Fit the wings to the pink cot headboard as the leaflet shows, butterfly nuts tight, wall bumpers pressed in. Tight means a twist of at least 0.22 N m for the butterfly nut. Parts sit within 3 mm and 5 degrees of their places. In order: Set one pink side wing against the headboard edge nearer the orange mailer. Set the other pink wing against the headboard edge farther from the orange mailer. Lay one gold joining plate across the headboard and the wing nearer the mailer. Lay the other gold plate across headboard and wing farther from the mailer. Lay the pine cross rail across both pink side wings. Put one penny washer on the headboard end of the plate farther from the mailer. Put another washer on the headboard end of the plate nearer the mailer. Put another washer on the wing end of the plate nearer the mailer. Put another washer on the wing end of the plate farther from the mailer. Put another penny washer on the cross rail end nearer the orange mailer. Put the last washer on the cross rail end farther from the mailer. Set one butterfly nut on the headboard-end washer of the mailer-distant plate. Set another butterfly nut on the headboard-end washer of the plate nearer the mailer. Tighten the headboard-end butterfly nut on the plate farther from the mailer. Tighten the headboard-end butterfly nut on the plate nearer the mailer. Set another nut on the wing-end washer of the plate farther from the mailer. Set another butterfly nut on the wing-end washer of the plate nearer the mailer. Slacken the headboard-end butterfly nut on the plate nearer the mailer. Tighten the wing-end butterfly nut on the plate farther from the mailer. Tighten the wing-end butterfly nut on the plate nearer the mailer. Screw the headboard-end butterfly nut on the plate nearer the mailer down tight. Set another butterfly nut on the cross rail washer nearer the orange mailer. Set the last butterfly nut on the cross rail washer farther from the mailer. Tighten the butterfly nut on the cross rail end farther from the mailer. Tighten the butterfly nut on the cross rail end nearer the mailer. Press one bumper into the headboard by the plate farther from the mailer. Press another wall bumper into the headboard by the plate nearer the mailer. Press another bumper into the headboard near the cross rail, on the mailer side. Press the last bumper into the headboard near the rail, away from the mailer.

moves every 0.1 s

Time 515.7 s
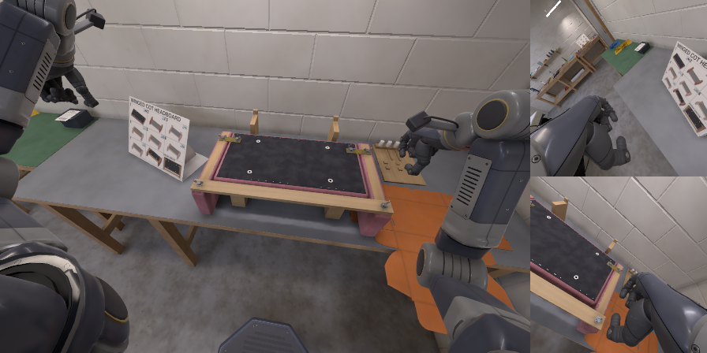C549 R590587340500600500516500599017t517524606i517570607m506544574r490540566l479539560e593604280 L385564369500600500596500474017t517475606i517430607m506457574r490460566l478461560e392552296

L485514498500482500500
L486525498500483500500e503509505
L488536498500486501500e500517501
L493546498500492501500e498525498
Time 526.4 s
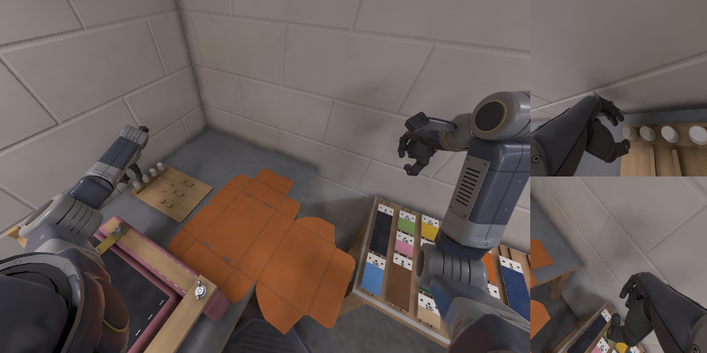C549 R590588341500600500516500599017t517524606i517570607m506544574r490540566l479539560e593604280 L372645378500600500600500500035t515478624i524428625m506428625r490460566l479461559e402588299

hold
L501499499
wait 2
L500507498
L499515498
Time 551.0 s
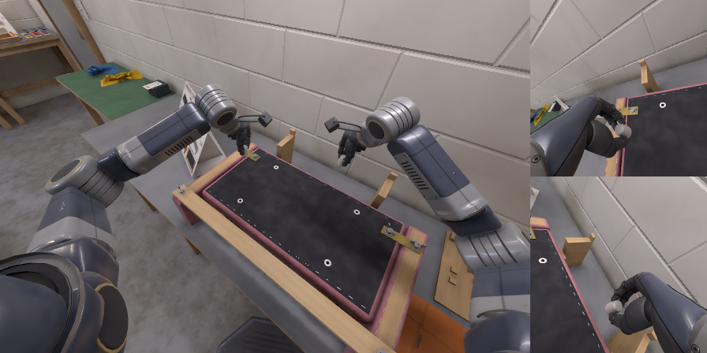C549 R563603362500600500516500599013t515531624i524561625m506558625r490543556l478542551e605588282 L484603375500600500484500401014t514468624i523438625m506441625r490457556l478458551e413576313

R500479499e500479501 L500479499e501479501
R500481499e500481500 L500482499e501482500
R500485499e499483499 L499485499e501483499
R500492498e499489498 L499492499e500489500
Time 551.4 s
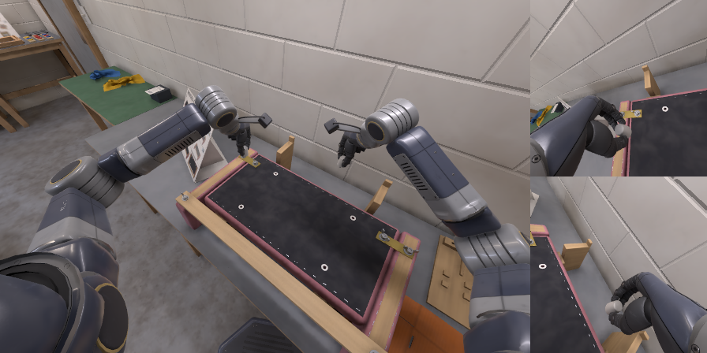C549 R563605362500600500516500599013t515531624i524561625m506558625r490543556l478542551e605588282 L484605375500600500484500401014t514468624i523438625m506441625r490457556l478458551e413576313

L500498498
hold
hold
hold
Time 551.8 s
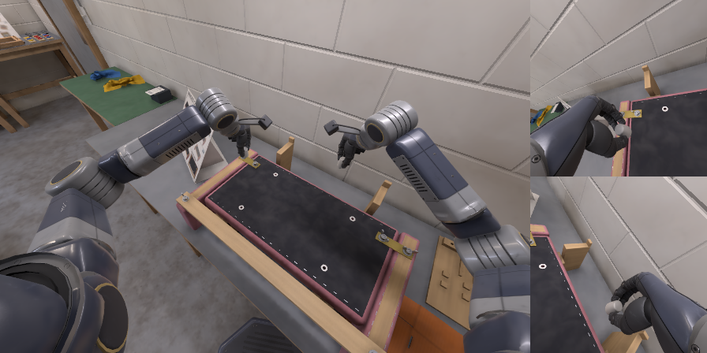C549 R563605362500600500516500599014t515531624i524561625m506558625r490543556l478542551e605588281 L484605375500600500484500401014t514468624i523438625m506441625r490457556l478458551e412576313

hold
B500504495
B500512484
B500523469
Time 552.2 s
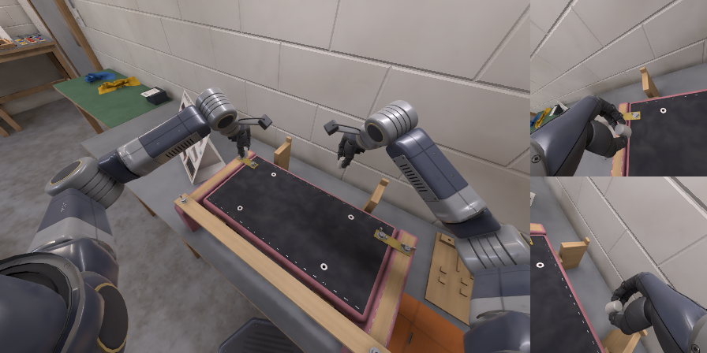C548 R562605362499600500516500599014t515531624i524561625m506558625r490543556l478542551e604588283 L484605375500600500484500401014t514468624i523438625m506441625r490457556l478458551e411576312

B500533456
B500542446
B501548438
B502552432
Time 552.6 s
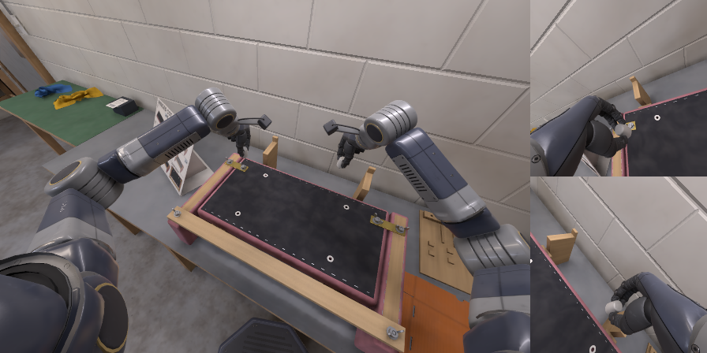C548 R563605362500600500516500599014t515531624i524561625m506558625r490543556l478542551e606588285 L484605375500600500484500401014t514468624i523438625m506441625r490457556l478458551e413576310

B502553429
B502552430
B502549434
B501543441
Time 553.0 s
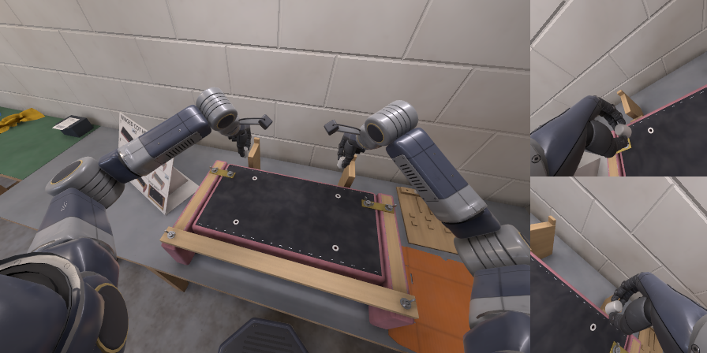C549 R563605362500600500516500599014t515531624i524561625m506558625r490543556l478542551e606588284 L484605375500600500484500401014t514468624i523438625m506441625r490457556l478458551e414576311

B501536451
B500527464
B500517477
B500507491
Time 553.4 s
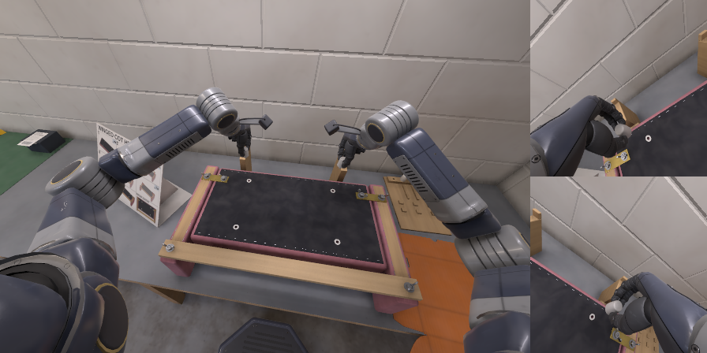C549 R563605362500600500516500599014t515531624i524561625m506558625r490543556l478542551e606588282 L485605375500600500484500401014t514468624i523438625m506441625r490457556l478458551e414576312

hold
hold
hold
L498499499
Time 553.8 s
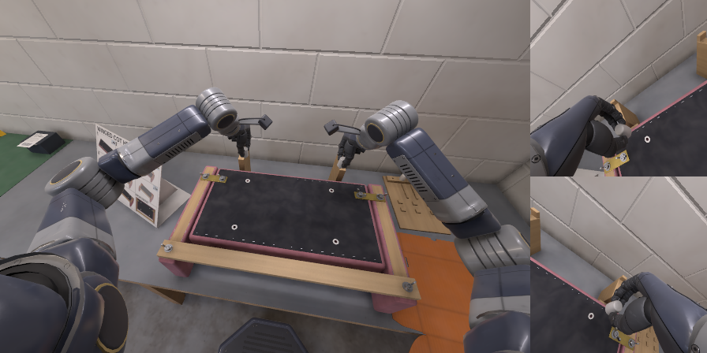C549 R563605362500600500516500599014t515531624i524561625m506558625r490543556l478542551e604588282 L484605375500600500484500401014t514468624i523438625m506441625r490457556l478458551e412576313

hold
hold
hold
hold
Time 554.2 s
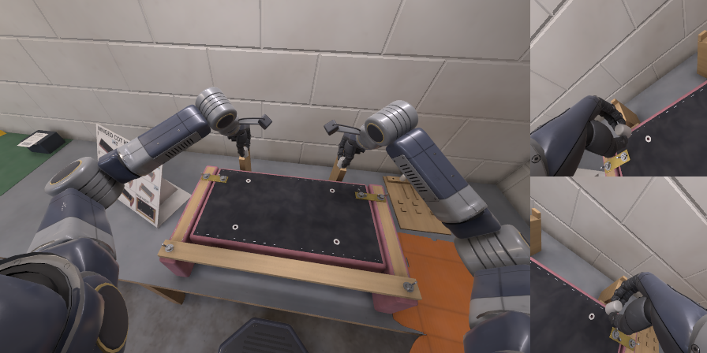C549 R563605362500600500516500599014t515531624i524561625m506558625r490543556l478542551e605588282 L484605375500600500484500401014t514468624i523438625m506441625r490457556l478458551e413576313

R502521500 L501521499
R503543501 L501543500
R503551502e497525485 L500551501e502525491
R502548502e496521486 L500548501e502521492
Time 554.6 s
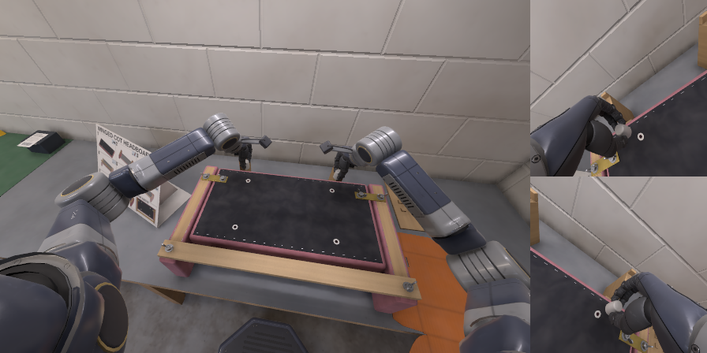C549 R564623363500600499516501599014t515531624i524561625m506558625r490543556l478542551e604596277 L484623376500600500484500401014t514468624i523438625m506441625r490457556l478458551e413584310

R502538501e496517489 L500538500e503518493
R501527499500499500500 L500527499e503513495
R500518499 L500518499500499500500e502508497
R500512499 L500511499
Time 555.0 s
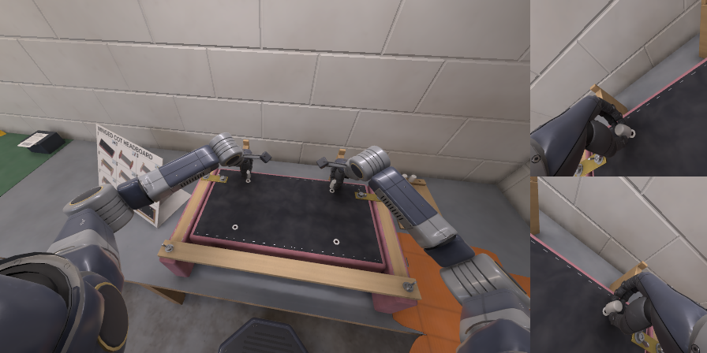C549 R564635364500600499515501599014t515531624i524561625m506558625r490543556l478542551e602601273 L484635376500600499485499401014t514468624i523438625m506441625r490457556l478458551e413590307

R500505499 L500505499
Rt504517495
hold
L500499498
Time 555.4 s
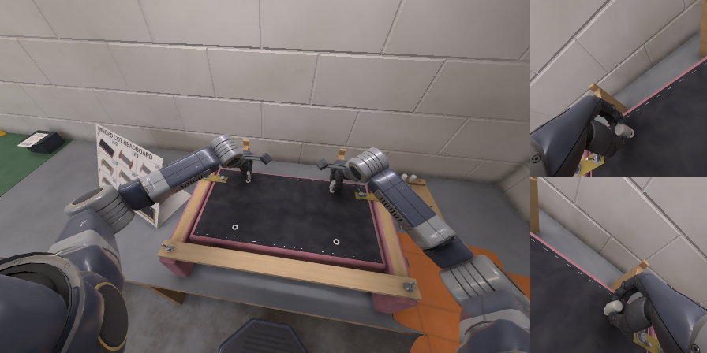C549 R564636364500600499515501599014t516531624i524561625m506558625r490543556l478542551e602602273 L484636376500600499485499401014t514468624i523438625m506441625r490457556l478458551e414591307

R500499498
R501500498 L501501499
R501502498 L502502499
R500503499 L501503499
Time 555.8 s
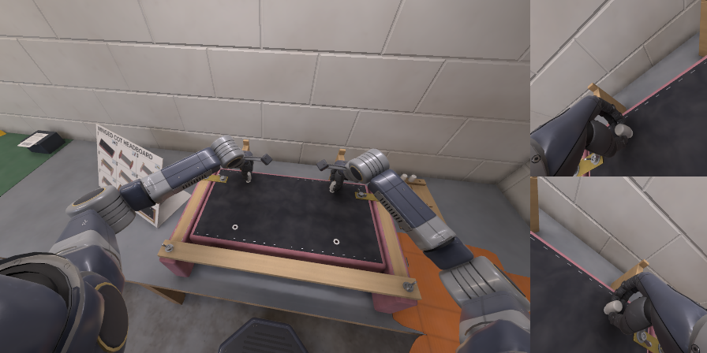C549 R565636363500600499515501599014t516531624i524561625m506558625r490543556l478542551e602602272 L485637376500600499485499401014t514468624i523438625m506441625r490457556l478458551e414591307

R500504499 L500504499
R500504499 L500504499
R500503499 L500503499
R500502499
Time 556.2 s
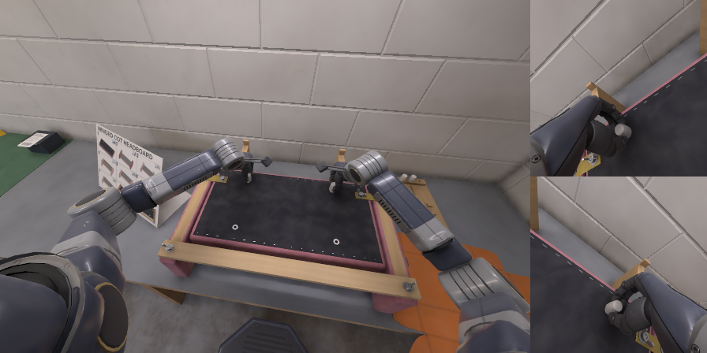C549 R565638364500600500515500599014t516531624i524561625m506558625r490543556l478542551e602603272 L485638376500600500485500401014t514468624i523438625m506441625r490457556l478458551e414592307

hold
L500500499
Rt502517495m500497499
R500500498t502521493i497485495m500496498 Lt504481493i499513495m500506497
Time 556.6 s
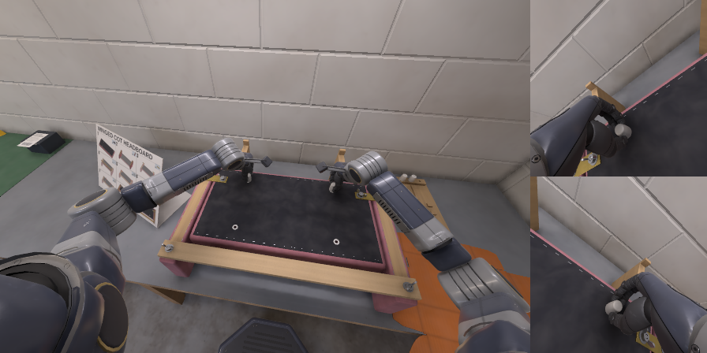C549 R565638364500600499515501599014t515531624i524561625m506558625r490543556l478542551e602603272 L485639376500600499485499401014t514468624i523438625m506441625r490457556l478458551e414592307

R500502498t504531487i496480492m499490496l500500501 L500502498t505471488i498518493m500511495
R500505498t505532486m499489495 L500505498t505469487i497519493m500512494
R500506499i496479491 L500506499t505469486i496519492m499514493
R500506499i497478491m500488494 L501506499t506469487
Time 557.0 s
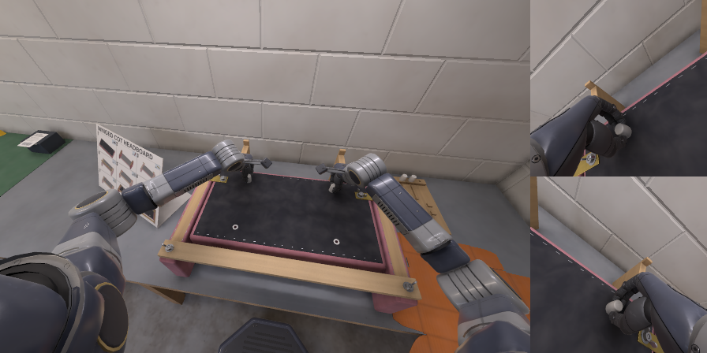C548 R565640364500600500515500599013t515532624i521562626m505558625r490543556l478542551e601604271 L485640377500600500485500401012t513467624i525439625m506441625r490457556l478458551e414593307

R500508498 L501508498i496519492
R500511499 L501511499
R499514499 L501514499
R499515499t503532486i499481493m500487493l500500499 L501515499t506468485i495516494
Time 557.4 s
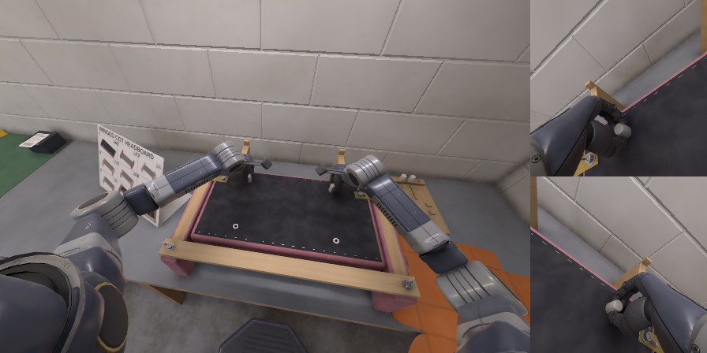C548 R565641365500600502515498599013t516532624i522562626m506558624r490543556l478542551e601605273 L485641378501600501485501401012t512467624i526440625m505442624r490457556l478458551e415594308

R499515499 L501516499
hold
hold
R498511499 L501510499
R498506499 L501506499
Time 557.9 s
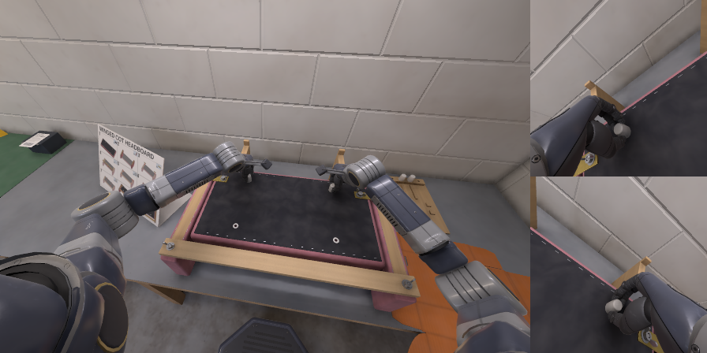C548 R566641366500600502515498599013t517532624i524562626m507558624r490543556l478542551e601605273 L485641379500600502485502401012t511467623i524439625m505441624r490457556l478458551e415594308

R498502499 L501502499e499497501
R498498499 L500498498e498495502
R498496499 L500497498
R498495499 L500496499
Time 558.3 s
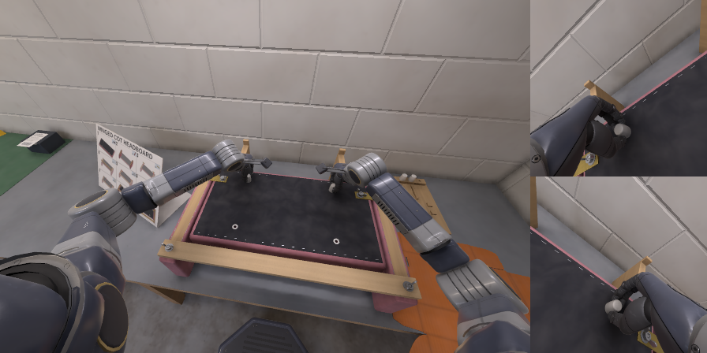C549 R565640364500600499515501599013t517531624i524562626m507558625r490543556l478542550e601604271 L485640376500600500485500401012t511467623i524439625m505441625r490457556l478458551e414593307

L500496499
hold
hold
R498498499 L500498499
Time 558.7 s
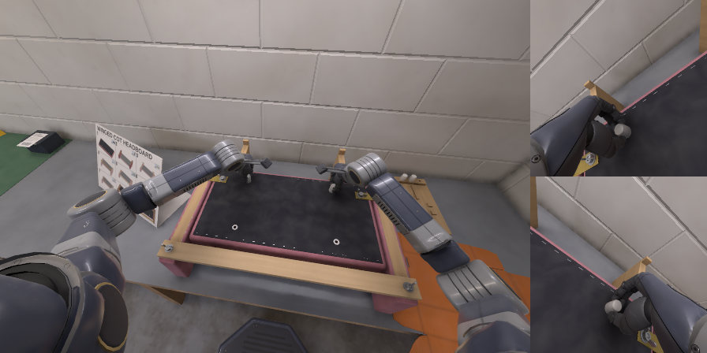C549 R565640363500600499515501599013t517531624i524561626m507558625r490543556l478542550e601604271 L484640376500600499485499401012t511467623i524439625m505441625r490457556l478458551e414592306

R498499499t501525490i498486495m499490494 L500499499t505475491i498514496m500511495
Rt500509498i499495499m499496499 Lt502491498i499505499m500504499
Rt500499500i500501500m500501500 Lt500501500i500499500m500499500
Rt500498500i499502500m500502500 L500500499500500500500t500502500i499498500m500497500
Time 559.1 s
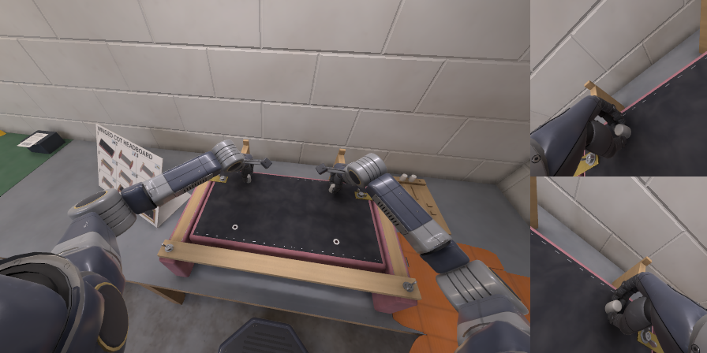C549 R565640363500600500515500599016t517529625i524563626m507558625r490543556l478542550e601605271 L485640376500600500485500401015t511469624i524438626m504440625r490457556l478458551e414593306

Rt500497500i500503500m501504500 Lt500503500i500496500m500496500
Rt500497500i500504500m501505500 Lt501503500i500496500m500495500
Rt499492499i500509499m500513500r500498503l501499503 Lt503509500i500491500m501490500r500502503l500501504
Rt499494499i500507499m499512500r500499503 Lt503507500i500494499l500501503
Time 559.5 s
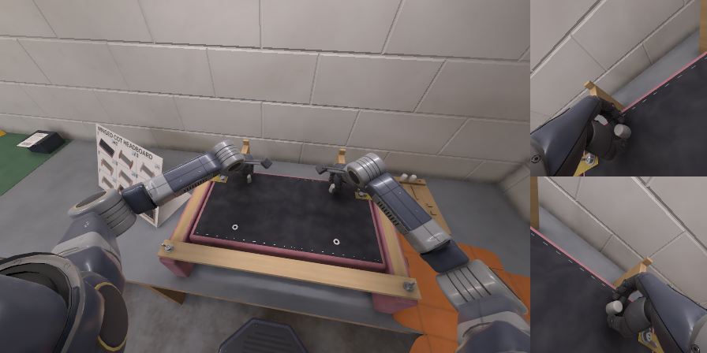C549 R565640364500600499515501599029t516524624i524569625m507568625r490542558l478541552e601604271 L485640376500600500485500401029t513475624i524431626m505432625r490458557l478459552e414593306

Rt499496500i500504500m499507501r500498506l501498506 Lm501494500r500502507l501502506
Rl500499503 Lt501501500i500499500m501498500r500500504l500501503
R500498499m500499500 L500498499t501500500r500500503l500500503
R500490499t499501500r500500502l500500502 L500490499r500500502l500500502
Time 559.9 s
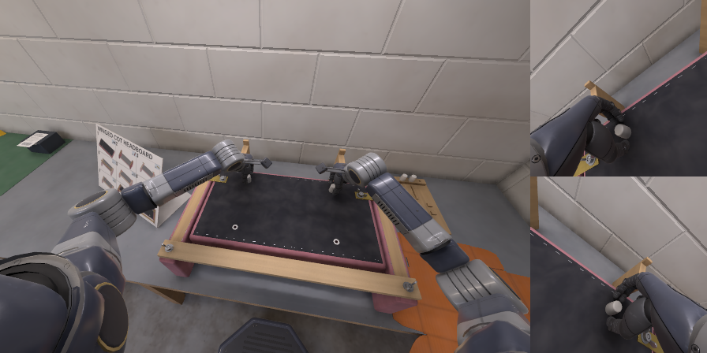C549 R565639364500600499515501599035t516522624i524571626m506571625r490541562l478539556e601604271 L485639376500600500485500401034t514478624i524428626m506429625r490459562l478460557e414593306

R502482497501501500500r500500502e505491504 L498480498r500500502
R514478491500505500500r500500502 L490469494r500500502
R528478485500509500500r500500502l501500502 L481462491r500500502l501500501
R538479481500512500500 L475459488e478482493
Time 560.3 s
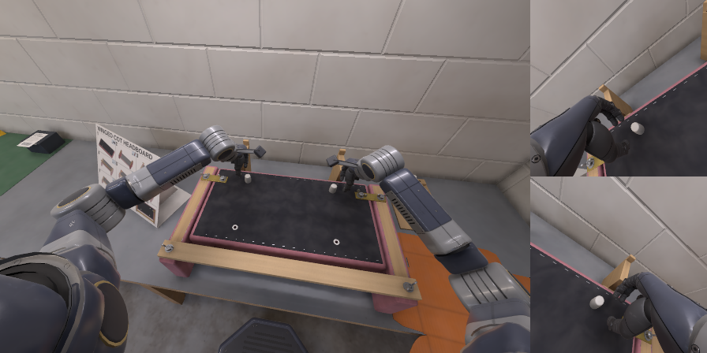C549 R573630359500600500525500597034t515522624i524571626m506571625r490541565l479539558e605602269 L479625374500600500485500401034t515478624i524428626m506429625r490459565l478460559e410588306

R543482478500514500500 L471457486r500501501e476480491
R545483478500514500500r500499501l500500501 L469457486500501500500r500501501l500501501e478481489
R545483478500514500500 L469458486e480482488
R545482478500515500500 L469457487e481481488
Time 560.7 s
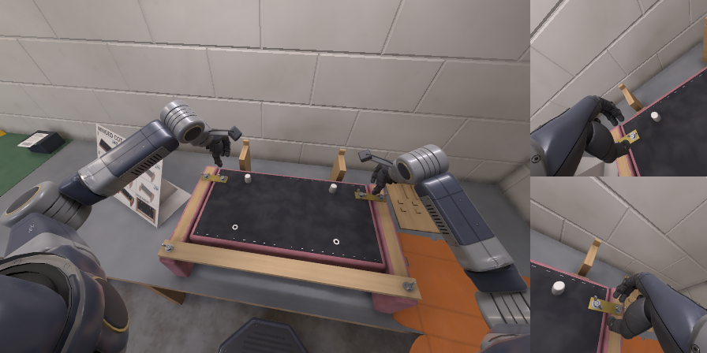C549 R593622350499600501545500589034t515522624i524571626m506571625r490540566l479539560e610602260 L465606368500600500484501401034t515478624i524428626m506429625r490460566l478461560e399580301

R545483478499515500500 L469457487e483482488
R545483478499514500500 L469457487e483480487
R544483478500514499500 L471461487
R544483478500514499500e510491486 L483476491
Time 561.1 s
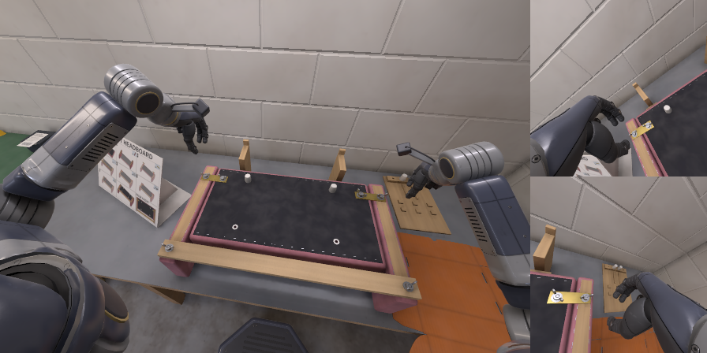C548 R613614341500600501564500577034t515522624i524571626m506571625r490540566l479539560e615600253 L452588363500600501484501401034t515478624i524428626m506429625r490460566l478461560e391572295

R545483478500515500500t500499500m500501500e510489487 L495492497
R545483478500515500500e509490489
R545483478500514500500e509490490
R545483478500514500500e508489491 L500500499
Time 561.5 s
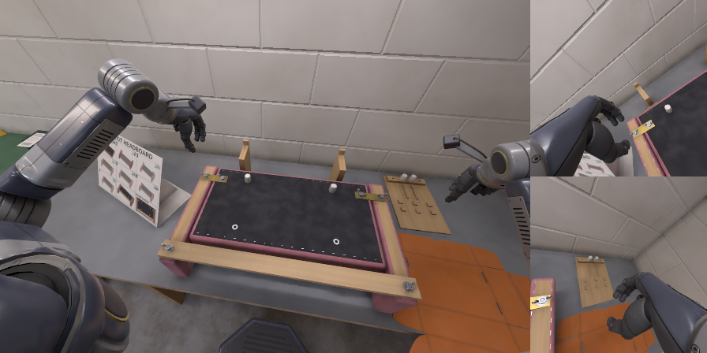C549 R634607331499600501580500560035t515521624i524571626m506572625r490540566l479539560e619595247 L452588363500600500484500401034t515478624i524428626m506429625r490460566l478461560e391571294

R544482478500514500500e508487493
R544482478500514499500e508486494
R544483477500515499500i500501500e508485495
R544483478500515500500
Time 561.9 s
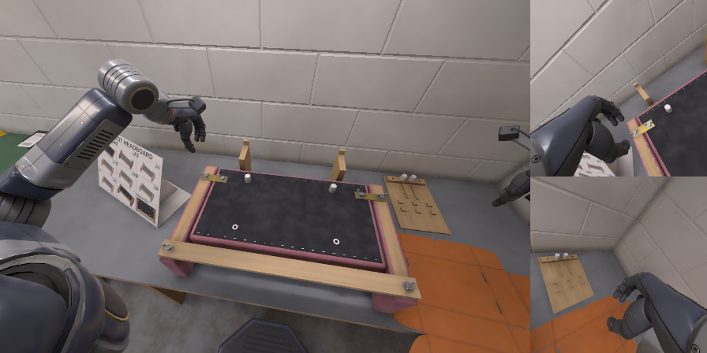C548 R654599321499600501591500541035t515521624i524572626m506572625r490540566l479539560e623589243 L452588363500600500484500401034t515478624i524428626m506429625r490460566l478461560e391571294

R545483478500514500500
R544483478500514499500
R544482478500515499500e507480500
R544482478500515500500e507478501
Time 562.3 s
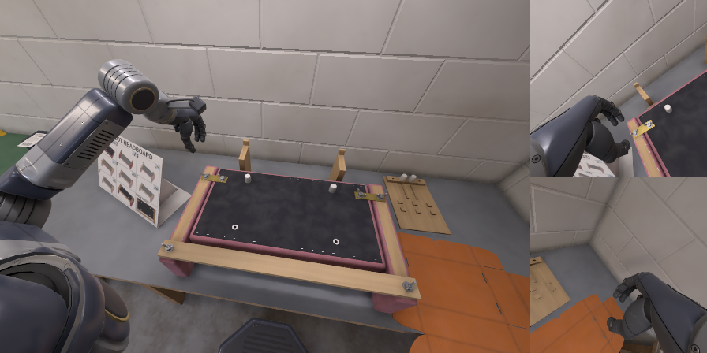C548 R674592312499600501598500519036t515521624i524572626m506572625r490540566l479539560e625582242 L452588363500600500484500401034t515478624i524428626m506429625r490460566l478461560e391571294

R541483479500513500500e506478502
R524490487500508499500
hold
hold
